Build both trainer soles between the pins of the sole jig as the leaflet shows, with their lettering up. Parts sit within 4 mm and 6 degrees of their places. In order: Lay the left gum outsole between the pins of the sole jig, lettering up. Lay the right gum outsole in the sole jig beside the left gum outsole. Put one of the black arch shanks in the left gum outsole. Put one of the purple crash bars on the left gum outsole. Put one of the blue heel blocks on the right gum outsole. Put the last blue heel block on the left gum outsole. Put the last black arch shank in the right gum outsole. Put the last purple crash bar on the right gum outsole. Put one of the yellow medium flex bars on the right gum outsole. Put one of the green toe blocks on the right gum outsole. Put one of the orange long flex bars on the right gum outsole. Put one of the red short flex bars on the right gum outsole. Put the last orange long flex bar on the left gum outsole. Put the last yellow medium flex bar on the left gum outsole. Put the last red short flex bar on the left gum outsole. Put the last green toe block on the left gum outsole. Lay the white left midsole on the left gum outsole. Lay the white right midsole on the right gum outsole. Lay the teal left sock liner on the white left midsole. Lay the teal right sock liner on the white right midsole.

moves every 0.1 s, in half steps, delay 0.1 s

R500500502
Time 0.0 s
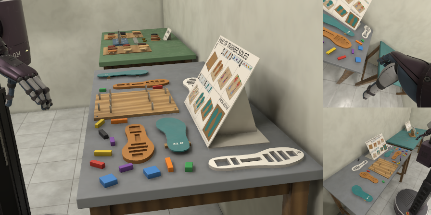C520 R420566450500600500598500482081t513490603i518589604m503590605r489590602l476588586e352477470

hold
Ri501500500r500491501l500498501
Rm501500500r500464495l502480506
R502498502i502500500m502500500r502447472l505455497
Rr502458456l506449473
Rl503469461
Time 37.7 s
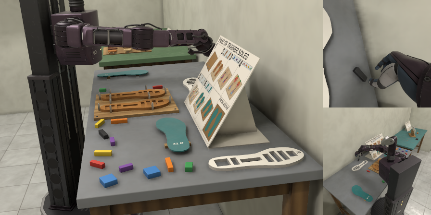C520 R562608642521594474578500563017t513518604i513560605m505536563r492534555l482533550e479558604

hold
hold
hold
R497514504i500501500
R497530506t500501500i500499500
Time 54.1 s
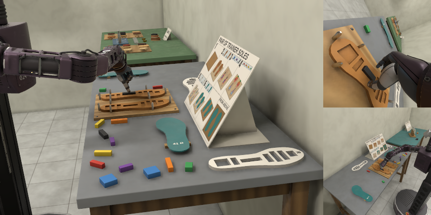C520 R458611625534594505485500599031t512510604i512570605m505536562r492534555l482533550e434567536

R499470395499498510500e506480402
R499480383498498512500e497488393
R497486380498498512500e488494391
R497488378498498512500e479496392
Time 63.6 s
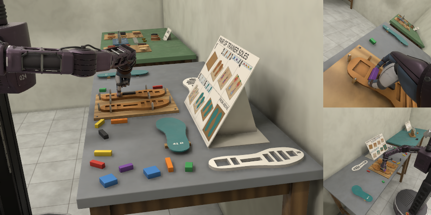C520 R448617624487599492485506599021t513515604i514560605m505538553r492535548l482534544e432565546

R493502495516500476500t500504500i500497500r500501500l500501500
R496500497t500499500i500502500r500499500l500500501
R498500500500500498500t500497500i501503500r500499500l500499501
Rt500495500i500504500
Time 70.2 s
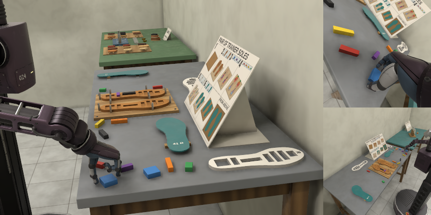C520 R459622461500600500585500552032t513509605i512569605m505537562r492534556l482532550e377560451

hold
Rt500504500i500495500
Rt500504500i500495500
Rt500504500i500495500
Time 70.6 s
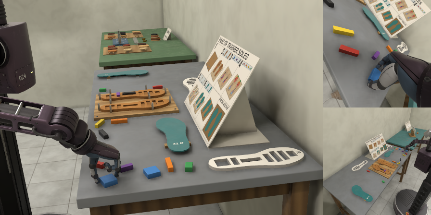C520 R459622461500600500585500552025t513513605i512564605m505537562r492534556l482532550e377560451

Rt500504500i500495500
Rt500501500i500498500
Rt500505499i501495499r500500499l500501499
Rt500510498i501491498m500500498r500500498l500500498
Rt501514497i502487497m500500497r500500497
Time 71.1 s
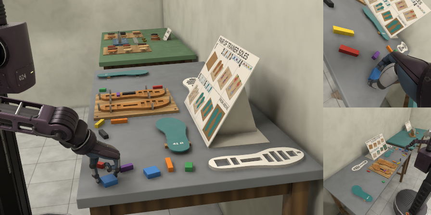C520 R459622461500600500585500552021t513515605i513560605m505537562r492534555l482533550e377560451

Rl501500498
Rt501514498i502486497m500500497r500500498l501500498
Ri501486497r500500498l501500498
Rm500500497r500500498l500500498
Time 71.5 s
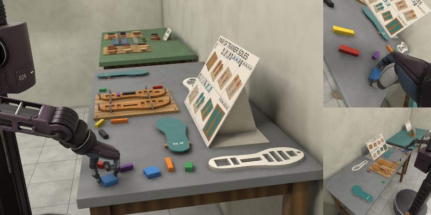C520 R459622461500600500585500552020t513516604i513560605m506537558r492534552l483533547e377560451

hold
R500494502t501514497m500500498r500500498l500500498
R500474502m500500498r500500498
R499452506
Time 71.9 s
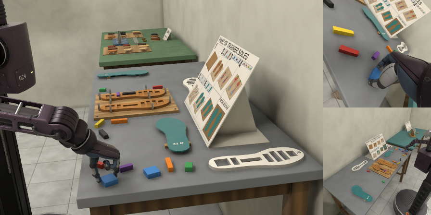C520 R459621461500600500585500552020t513517605i512560605m506537555r492533550l483533545e377560450

R496428528500496500500m500500498r499501498l500501499
R493418551502488500500
R488440585502478502500
R484470609502472502500
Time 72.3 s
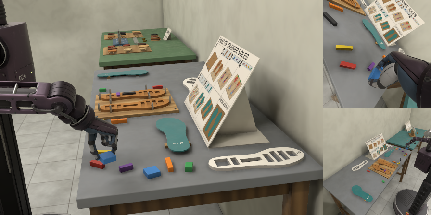C520 R458606468500600501582500557020t513517605i512560605m506537553r491534548l482534544e375556450

R484486621502468502500m500501499r500501499l500501499
R482490625504466503500e529494506
R482490625504468503500
R482488625504468503500
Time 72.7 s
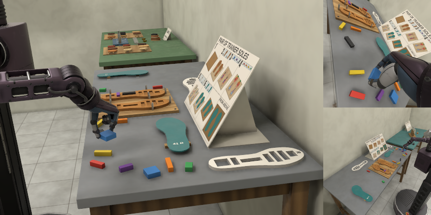C520 R454603494498600501566500575020t513517605i512560605m506538552r492535547l482535543e379555451

R484490625502468502500
R484492623502468502500
R482494625501468504500e572498535
R482500625503468505500e575496541
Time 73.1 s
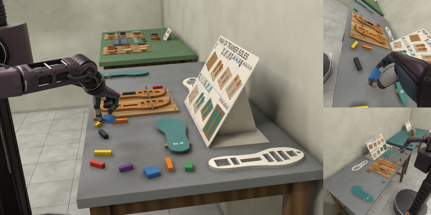C520 R451601520496600502547501588020t513517605i512560605m506538552r492535547l482535543e391555455

R482504625504468503500
R482508623502468502500
R482508623502468502500
R484508623502468502500e579508582
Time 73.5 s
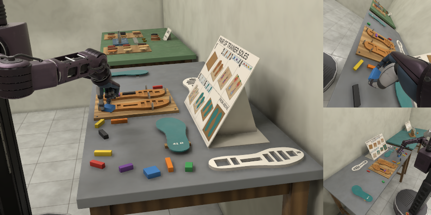C520 R447603547493600501524501597020t513517605i512560605m506538552r492535547l482535543e408555466

R482510625502468502500e576506592
R482510623502470502500
R482510623502470502500
R483512615500470502500
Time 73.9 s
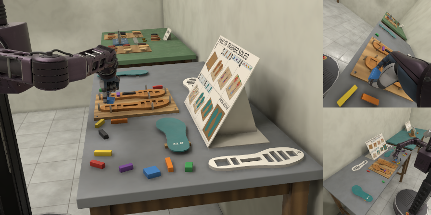C520 R444605573490600500501500600020t513517605i512560605m506538552r492535547l482535543e425557485

R486524583500478502500
R491532547500488500500
R495524518
hold
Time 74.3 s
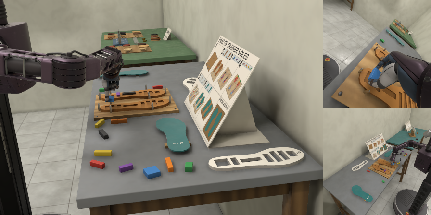C520 R442610588489599498486501599020t513517605i512560605m506538552r492535547l482535543e432562503

hold
hold
hold
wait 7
R496510501492496497500
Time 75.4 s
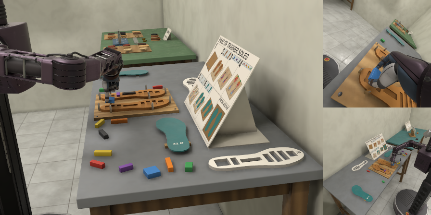C520 R442610588490599498487500599020t513517605i512560605m506538552r492535547l482535543e432563503

R492518503486494496500e507484519
R493520505490494497500
R495516503
R498514500
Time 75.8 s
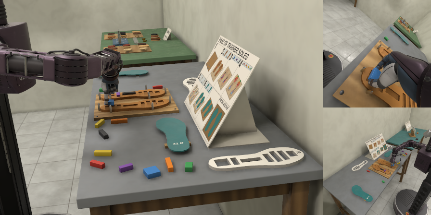C520 R441613588492599492483507598020t513517605i512560605m506538552r492535547l482535543e433561506

R500510500
R501506504
R501504506500500498500
R498504502510500489500
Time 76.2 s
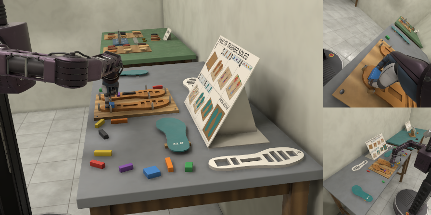C520 R441616588492599492483507598020t513517605i512560605m506538552r492535547l482535543e433563506

R494506497517500482500t500510498i501489498r500501500
R495504495514500486500t500503499i501496499
R496500499t500499500i500501500r500499500
Rt500497500i500503500r500499500
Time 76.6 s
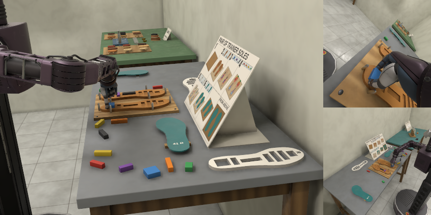C520 R441617588501600500483500599021t513516605i512560605m506538552r492536547l482535543e431564502

Rt500495500i500505500
Rt500493500i500508500m500499504r500500503l500500502
Ri501505500m500498506r500499503l500499502
Rt500498500m500499507r500499506l500498505
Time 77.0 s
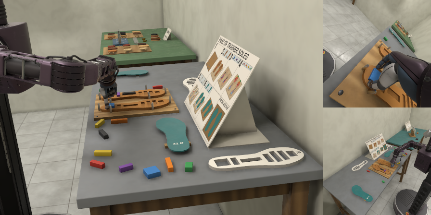C520 R441617588501600501483499599028t513511605i512566605m506538553r492535548l482535543e431564502

Rt500501500m500500505l500499503
Rm500500504
Rr500500502l501500501
Rl501500501
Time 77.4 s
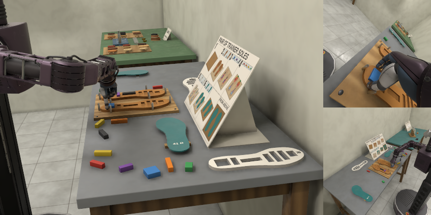C520 R441617588501600501483499599030t513510605i513569605m506536561r492534554l482533547e431564502

Rl500500501
R498498500r500500501l500500501
R498492500l500500502
R500482500t500498500i500502500
R503460496500502500500
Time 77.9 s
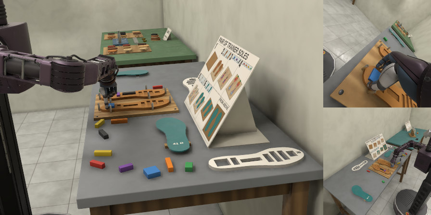C520 R441616588501600501483500599030t513510605i513569605m506536562r492533555l482533550e431564501

R506444485500506500500t500499500
R520452446498518500500
R534466408500530500500e466470416
R543480385500536502500e452478402
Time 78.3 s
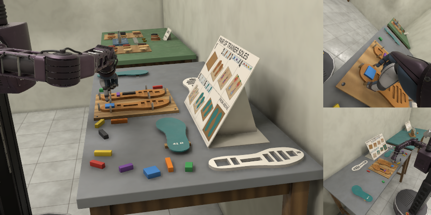C520 R444606580501600500493500600032t513509605i513570605m506536562r492533555l482533550e430558496

R544488381500538502500e446488411
R545490383500538500500e441488417
R545490385498536500500e442494429
R545490383498538502500e444494439
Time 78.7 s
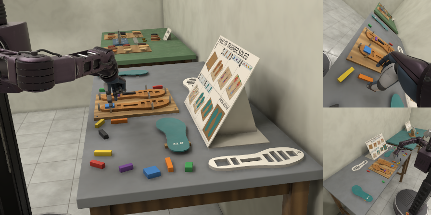C520 R454603554501600501521499598032t513509605i513570605m506536562r492533555l482533550e418555476

R543492385500538500500e445494448
R545492385500538500500
R545494385498536500500
R545502385498536500500
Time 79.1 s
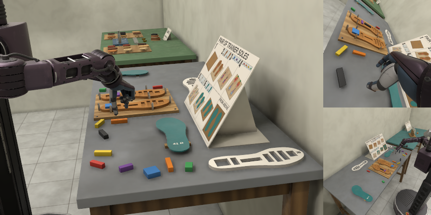C520 R463601529500600501547499588032t513509605i513570605m506536562r492533555l482533550e406554464

R545508383498538500500
R545510383498538500500e470502482
R545508385498538500500e483500489
R545508385500538500500e487498492
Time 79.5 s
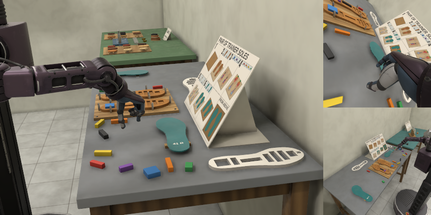C520 R473603503500600500570500572032t513509605i513570605m506536562r492533555l482533550e398555459

R543510387500536500500
R545508385498536500500
R542508393498536500500
R532514416498528500500
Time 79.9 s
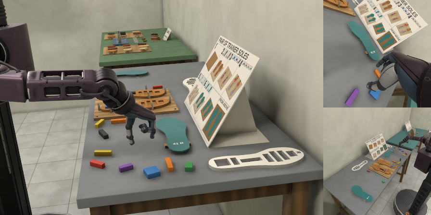C520 R483605477500600501587500550032t513509605i513570605m506536562r492533555l482533550e398556459

R522518445498518500500
R512512475498510498500
hold
hold
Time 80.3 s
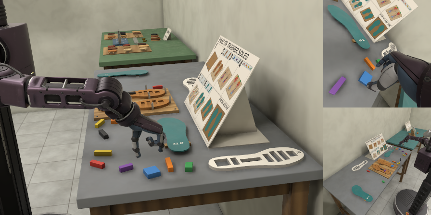C520 R487608467500600501592500539032t513509605i513570605m506536562r492533555l482533550e400558461

hold
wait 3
R499496504
hold
hold
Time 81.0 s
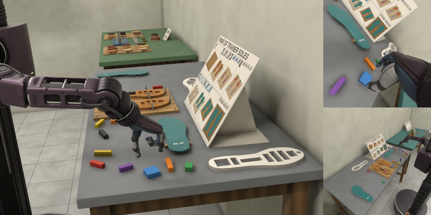C520 R487608467500600500592500539032t513509605i513570605m506536562r492533555l482533550e400558460

hold
R497514506
R497530510
R499546510
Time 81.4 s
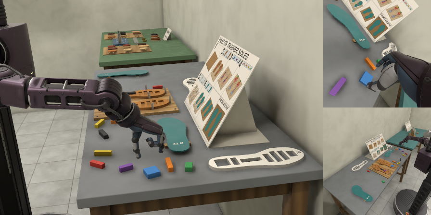C520 R487610468500600500592500539032t513509605i513570605m506536562r492533555l482533550e400558461

R499552510
R497548506
R497534504e507512505
R498516502
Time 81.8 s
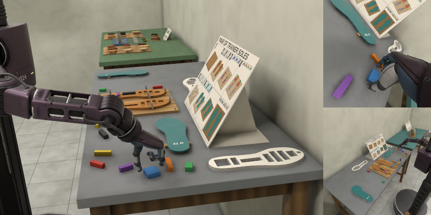C520 R487621469500600500592500539032t513509605i513570605m506536562r492533555l482533550e401563462

R500504502
hold
Rt500505500i500495500
hold
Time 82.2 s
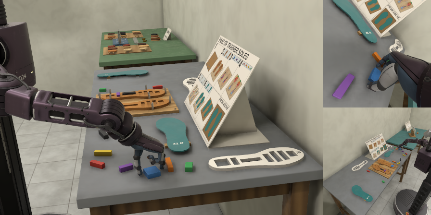C520 R487622469500600500592500539032t513509605i513570605m506536562r492533555l482533550e402564462

Rt500505500i500495500
Rt500504500i500495500
Rt500504500i500495500
Rt500504500i500495500
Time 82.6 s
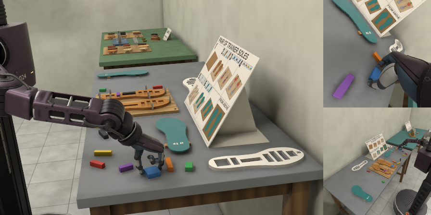C520 R487622469500600500592500539023t513515605i513563605m506536562r492533555l482533550e402564462

Rt500501500i500498500
Rt500504499i500495499
Rt501510498i501490498m500500498r500500498l500500498
Rt501514497i502487497m500500497l501500498
Rr500500497
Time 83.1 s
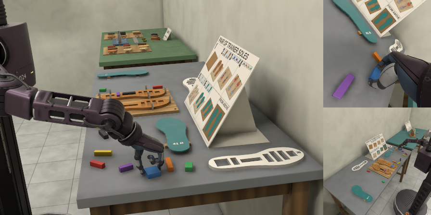C520 R487622469500600500592500539020t513516604i513561605m506536562r492533555l482533550e402564462

Rt500514497i501486497m500500497l501500498
Rr500500498
Rm500500497r500500498l500500498
hold
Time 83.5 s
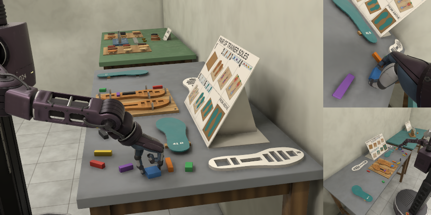C520 R487622469500600500592500539019t512517604i513561605m506536558r492533552l483533547e402564462

R498494502t502514498m500500497r500500498l500500498
R498472502
R497448508500498502500r500500498l500500498
R490426529500492502500t501514497m500501499r500501498l500501498
